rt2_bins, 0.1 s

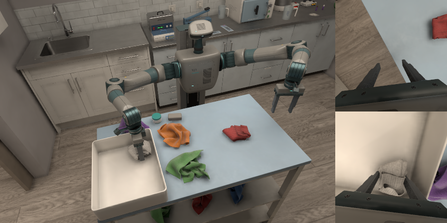R 629 -525 859, 0 0 -100, -100 -2 0, 84. L 628 288 930, 0 0 -100, -32 -95 0, 80. Base. Camera 1373 -486 1761, -74 13 -66, 23 97 -7

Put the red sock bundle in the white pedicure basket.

0 128 128 128 128 128 129 57 128 128 128 128 128 128 95 128 128 128
